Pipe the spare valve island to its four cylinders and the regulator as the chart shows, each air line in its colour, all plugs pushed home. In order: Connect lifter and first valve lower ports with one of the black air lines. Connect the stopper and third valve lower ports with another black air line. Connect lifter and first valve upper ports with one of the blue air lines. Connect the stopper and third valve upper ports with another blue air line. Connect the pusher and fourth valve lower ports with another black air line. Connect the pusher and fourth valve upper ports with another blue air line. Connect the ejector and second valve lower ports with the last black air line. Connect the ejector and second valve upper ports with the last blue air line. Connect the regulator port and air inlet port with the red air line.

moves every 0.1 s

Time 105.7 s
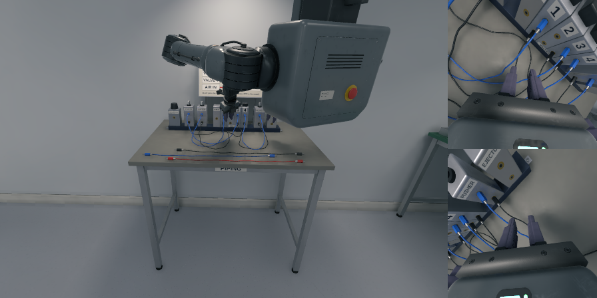C525 R575593540508588548582522447025e618486535 L508593542493587549584479550026e458501469

R523511458495527495500e451482482 L448512460495475504500e487499486
R524511458495527495500e464496488 L448512460495475505500e489501486
R523512457495527495500e472503491 L447512459495475505500e488502487
R522512456495527495500e477505493 L447512459496475505500e488503486
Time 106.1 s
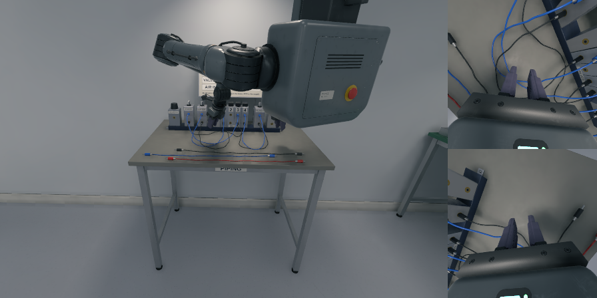C525 R585598521530589534555513418025e601482530 L485598524472589536561487578026e452502462

R521511455495527495500e485511498 L448511458496475505500e490498487
R521512456495527496500e494518504 L449512458495475504500e494493490
R520512458495526496500 L451512460495475504500e493498490
R516514464496524496500 L459514466496477504500e495506494
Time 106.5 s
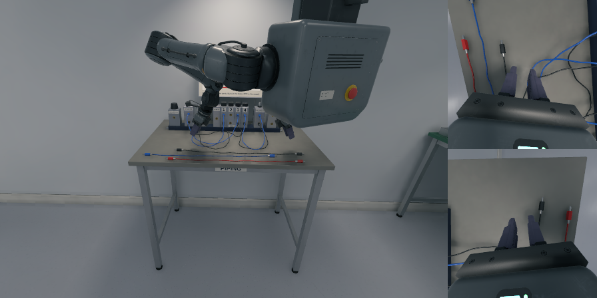C525 R594603502545588513519505402025e597489530 L462603507456588517528495596026e447501456

R512517473496521496500 L471518474496480504500e503504505
R507517484497516497500 L483517485497485503500e509501513
R503515494498509499500 L494514495499492501500
R500511499 L499511499
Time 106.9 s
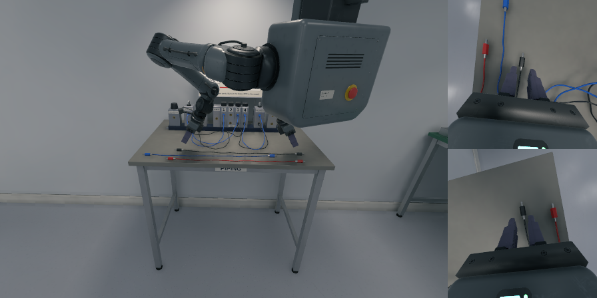C525 R597609494550587498496501400025e599498533 L454609500450587504507499600026e449502459

R500507500 L500507500500499500500
R500503500500500500500
L500501500
hold
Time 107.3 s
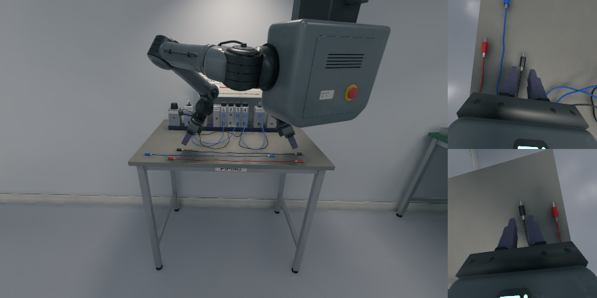C525 R597612494550587497494500400025e598499533 L454612499450587503505499600026e449504459

hold
hold
R505504500 L495504501
R510509500 L490508501499500500500
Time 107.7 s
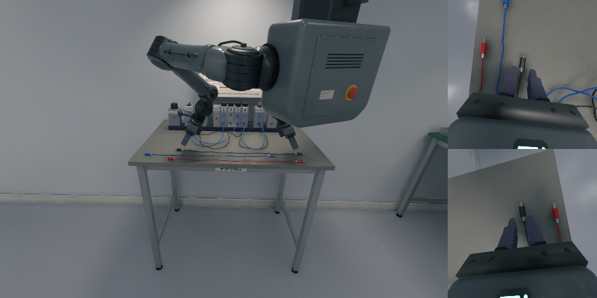C525 R599613494550587497495500400025e599500534 L452613500450587503505500600026e449504459

R515513499500499500500 L485513501499499501500
R517516499 L483516501
R512516499 L489516500500499500500
R505514500 L495513499
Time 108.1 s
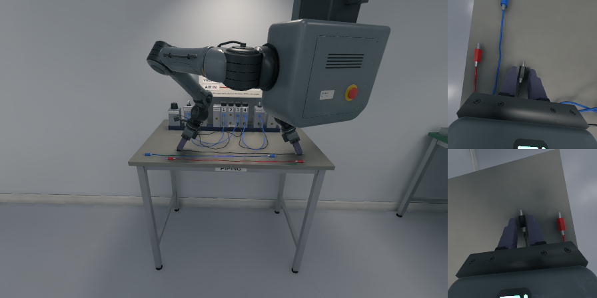C525 R604620494550587498495500400025e601505535 L447620500450586501503501600026e448508459

R501510500 L498510501
R500507500 L500507500
L500504500
hold
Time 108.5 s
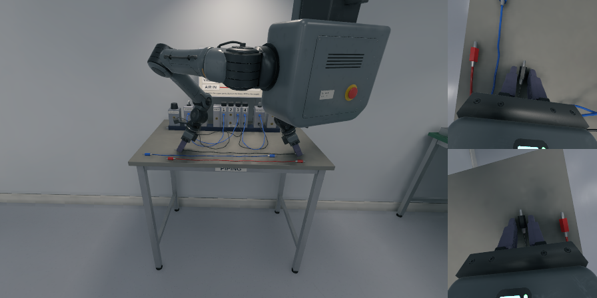C525 R604622494550587498495500400025e600508535 L446622500450586501503501600025e448510459

R500501500500499500475 L500500501500500500475
hold
R500501500500500500500
hold
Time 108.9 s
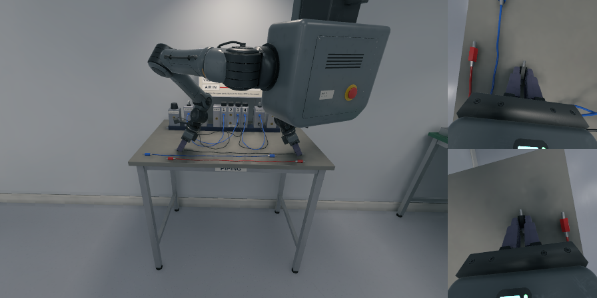C525 R604622494550587498496500400014e600508535 L446622500450586501503501600014e448511459

hold
L500500499
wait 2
R500495499 L500495500
R499488499500499500500 L501488500500501500500
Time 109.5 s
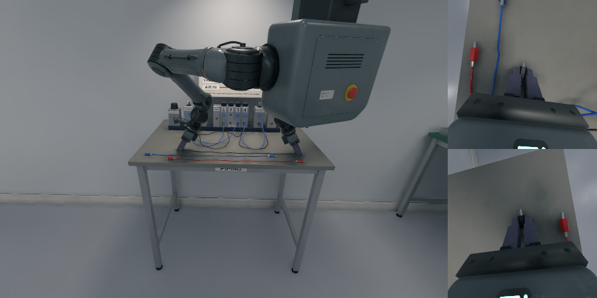C525 R604621494550587498496500400013e600508535 L446621500450586501504501600014e448510459

R497474501500496500500 L503474501500504500500e497480494
R495462503500491500500e497466494 L507462502500509500500
R492458510500485500500e495459491 L515458510500514500500
R489460520500481499500e496459489 L523460519500518500500
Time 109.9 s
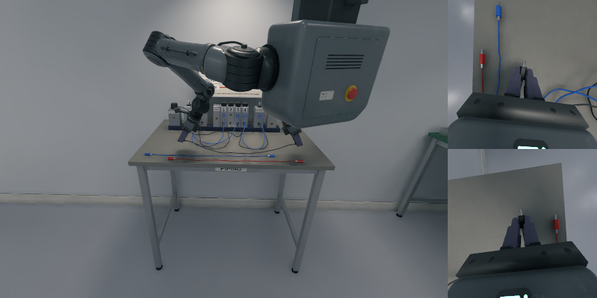C525 R602607496549587505510500401013e600494533 L450606502450586509517500599014e447499456

R489471533500479499500 L534471531499521500500
R488481542500478500500 L543482540499522500500
R488487547500477500500 L548488545500522500500
R487489549501477500500e508481495 L548490546500522499500
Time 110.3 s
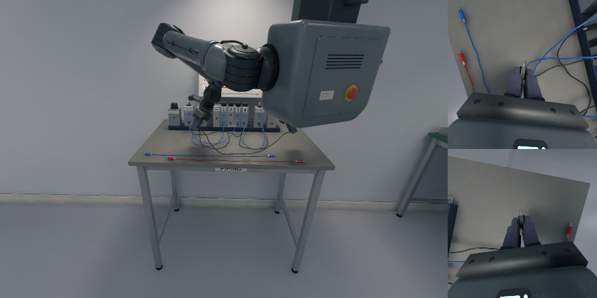C525 R597597513545587521542500409013e602482530 L468597518455586523548501588014e454494463

R486489549501478500500e509482495 L548490545500522499500e526494525
R486489549501478500500e513484497 L549490545501521500500e527494523
R486489549500477500500e516486498 L550490546501522500500e527496522
R486490548500477500500e518488499 L549490545500522499500e526498520
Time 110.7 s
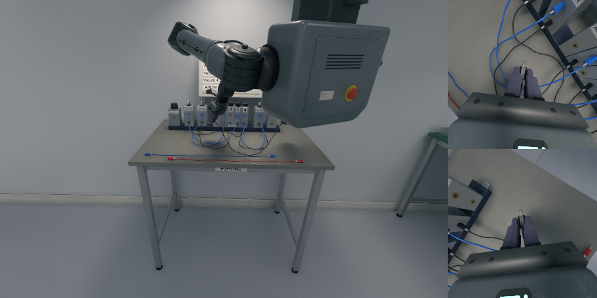C525 R591592535536587535570500429013e608474528 L490592538466587537574501567014e467492474

R485490548500477501500e525495504 L549490546500522499500e527498518
R486492546500477501500e531504509 L547492544500522500500
R489500539501477500500e532515513 L540501537501522500500
R490512530501477500500e530525515 L530512528501522499500
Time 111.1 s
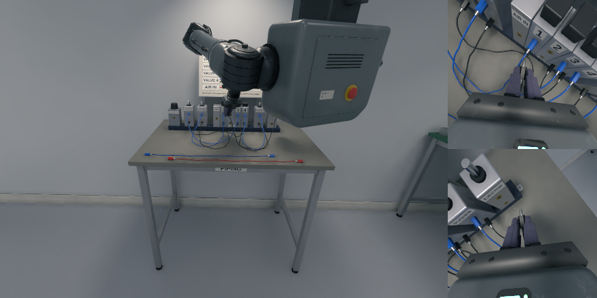C525 R586589553524587544588500453013e620476532 L509589555478587545590501543014e478492481

R493527518500477501500e530536516 L516526517500521499500
R496536510500478501500e532544516 L507535510500521499500
R497537506500480501500e531543512 L502537506500519500500
R498532506500484501500e529539508 L500531505501516500500e491523498
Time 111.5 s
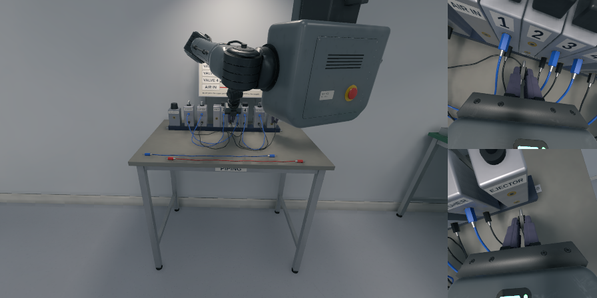C525 R584602561506587550599500488013e633492538 L516603562495587549600501508014e478500482

R499521506500490500500e523528504 L500520506501510499500e492521498
R500511505500495500500e515517501 L499510506500504499500e496514500
R499504504e510510500 L498504505e499507500
R500501503500499501500e508507500 L499501504
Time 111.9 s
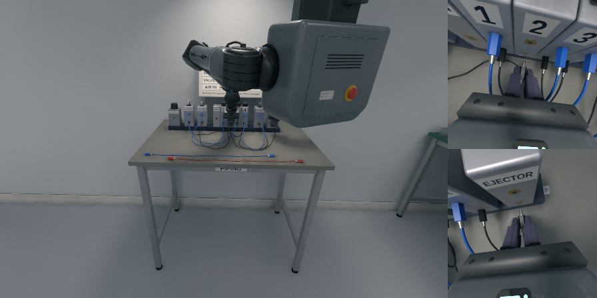C525 R583608564501587550600500498013e640501539 L516609565501587550600500499014e476507482

R500501501e504503500
Re501501500
hold
R500500500
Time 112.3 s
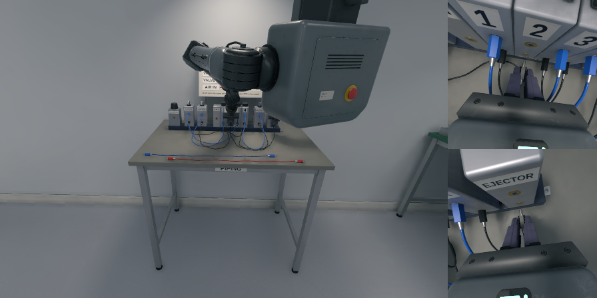C525 R583609564500587550600500499013e641502538 L516609565500587550600500499014e476507482

R500500501
R500500504e503503500 L500499503
R500500507e506507500 L500499507
R500500508e506508500 L500499508
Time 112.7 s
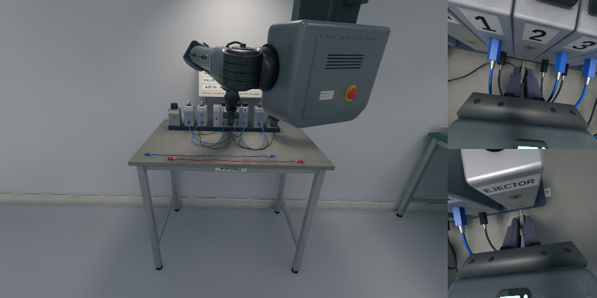C525 R583608566500587550600500499013e643504538 L516609567500587550600500499014e477507483

R500500507e505506500 L500500507
R500500507e503503500 L500500507
R500500507e502502500 L500500507
R500499506 L500500505
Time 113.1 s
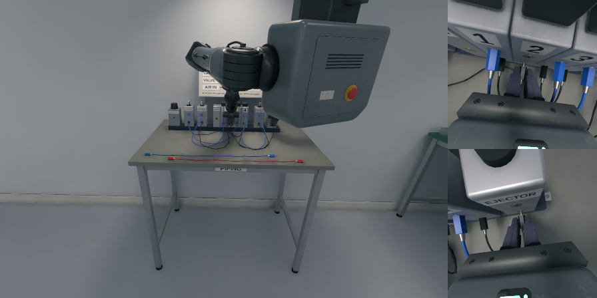C525 R583609569500587550600500499013e644505538 L516609569500587549600500499014e479508484

hold
hold
hold
R500498507 L500499506
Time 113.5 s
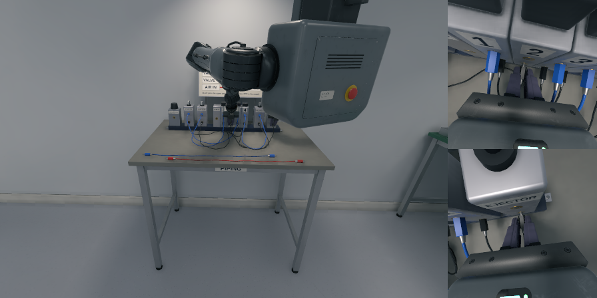C525 R583609569500587550600500499013e644505538 L516609570500587550600500499014e479508484

R500498511 L500498511
R500497514 L500497513
R500496515 L500496514
hold
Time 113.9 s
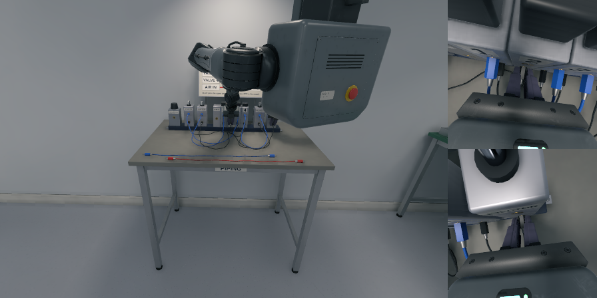C525 R584609571500588548600500499013e645505538 L516608572500588548600500499014e482508485

R499496510 L500496509
R499498505 L500498504
R499500500 L500500499
R500500499 L500500498
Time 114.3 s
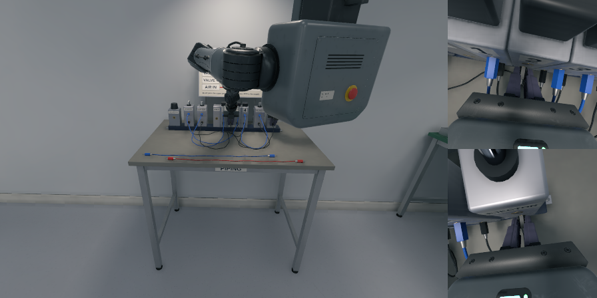C525 R584609571500587549600500499013e645506538 L516609572500587549600500499014e481508484

R500500499
L501500498500501500500
hold
hold
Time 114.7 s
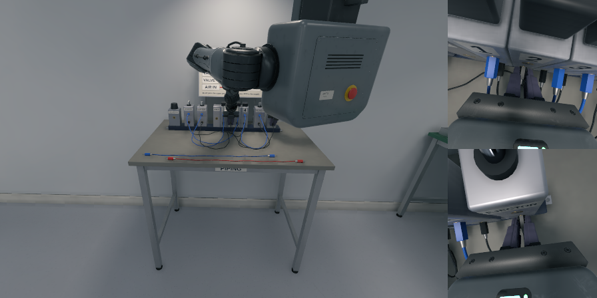C525 R584609571500587550600500499013e645506538 L516609572500586550600500499014e480508484

hold
L500500499500500500500
hold
hold
L500500499
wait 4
R500500499500500500514 L500500500500500500514
R500500499500500500512 L500500500500500500512
hold
hold
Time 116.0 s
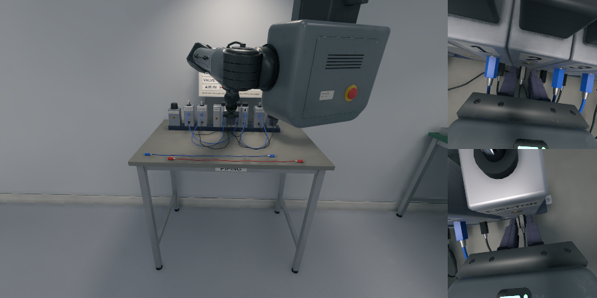C525 R584609570500587550600500499025e645506538 L516609572500586550600500499027e480508484

hold
L500500500
R500499499 L500499499
R500495497 L500496495
R500489493500501500500 L500489492499499500500
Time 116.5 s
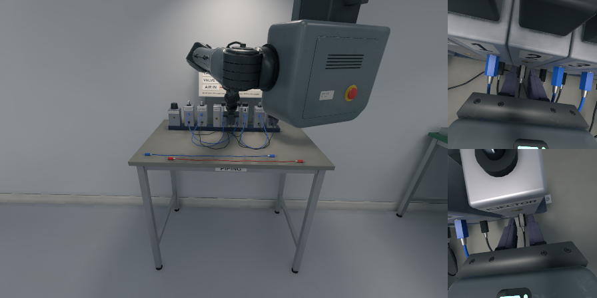C525 R584608570500587550600500499025e645505538 L516608571500586550600500499026e479508484

R500478488500503500500 L500478488499497500500
R500468484500507500500 L498468484500493500500
R499462480500512500500e482475499 L492462479500488500500
R497464476500517499500e467465498 L484464475500483500500
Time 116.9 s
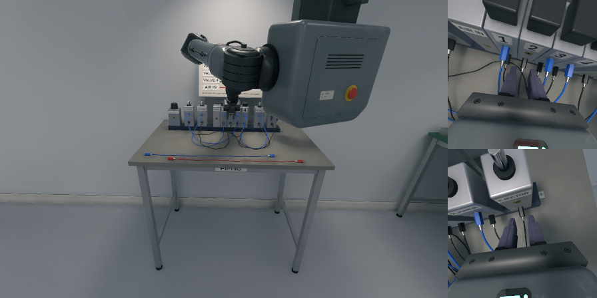C525 R583595563505587550599501489025e642498538 L514595564495587550600500509026e474499480

R494477471500520499500e451463495 L471478470500481500500
R491492466500520499500e444471493 L459493465499480500500
R490503462499520499500e441480490 L450503461499479500500
R489508461499521500500e441484486 L447508460500479501500
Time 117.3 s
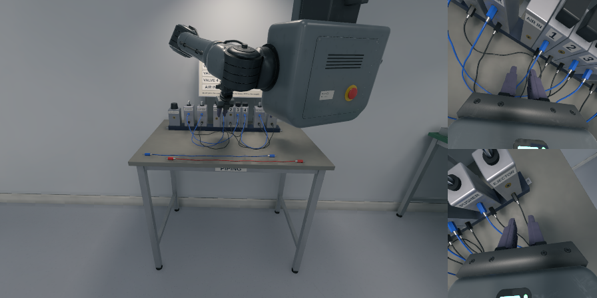C525 R580590549520587546592500460025e620485535 L498589549481587546592500539026e464494472

R488510461500521500500e443490483 L447511459500480501500
R488509460500521499500e447493481 L447510459499480500500e475501475
R488509460499521499500e451494479 L446509459499480500500e476501473
R487509460499520500500e456495477 L447508459500480500500e477503472
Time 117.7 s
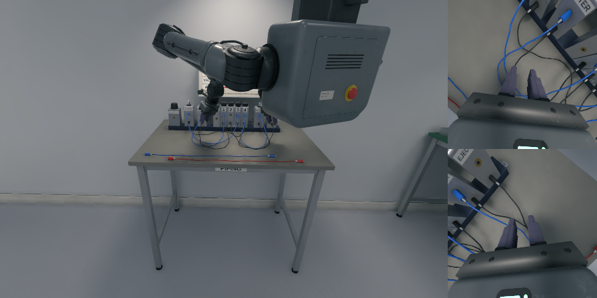C525 R574594531534586537574500433025e596481527 L474594531467587538576500565026e452494461

R487509460500520500500e461498477 L449509458500480500500e478505471
R488509460500520500500e468505482 L448510458500479500500e480506470
R487509461499520500500e477513489 L448509459500479500500e480506469
R487509461499520500500 L448509459500480501500e482507468
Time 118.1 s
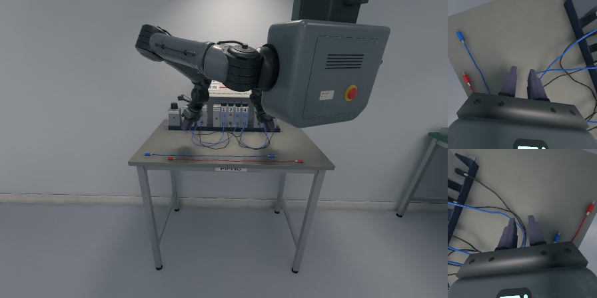C525 R568598514543586526551500414025e581483520 L450598513458587526552500585026e442497447

R487510460500520500500 L448509459500480501500e481515463
R487510460500520500500 L449509458499480500500e483517463
R487510461499520500500e485518493 L450510459499480500500e488512466
R488511464499519500500e487517493 L454512463500481500500e491509473
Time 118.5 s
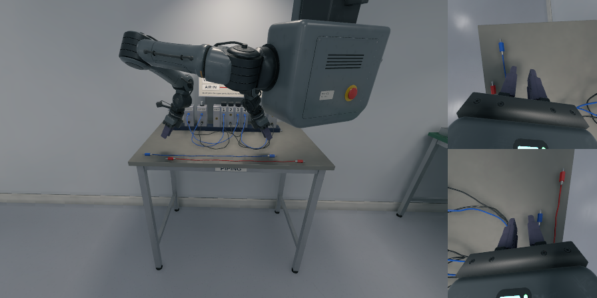C525 R562602496549586511522500402025e574492517 L427602495451587512524500597026e434503431

R491515471500517500500e490519497 L464515470500483500500e496509484
R494518480500514500500 L476517479500486501500
R497516491500509500500 L489516491500491501500
R499513497500505500500 L497513498500495500500
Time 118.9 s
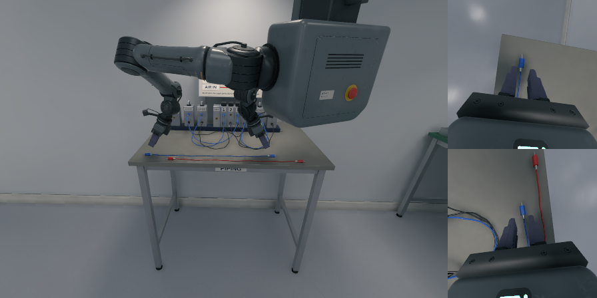C525 R559609487551586501501500400025e571500516 L416609486450586501503500600026e433507428

R500508500 L500508500e500509501
R500504500 L500504500e499508498
Le499505498
R500501501
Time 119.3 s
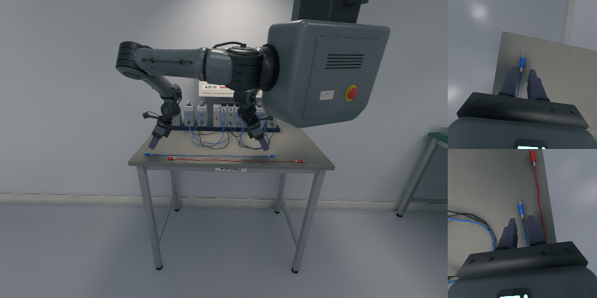C525 R559611487551586500499500400025e571502516 L416611486450586500501500600026e433509428

hold
R500500500
R501500500 L499501500
R506504500 L495505500
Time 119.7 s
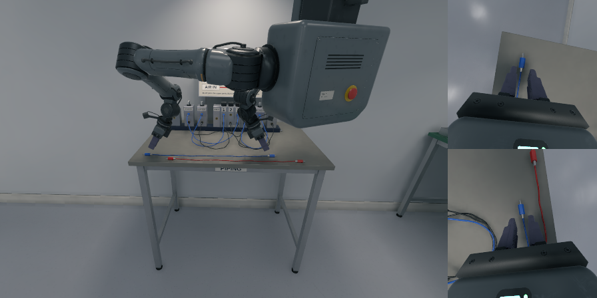C525 R559612487550586500499500400025e571502516 L415611486450587500501500600026e433510428

R512509501499499501500 L491509500500499500500
R517514501 L487514500501498500500
R518516501500499500500 L486517500501498500500
R512516501500499500500 L490516499e499512499
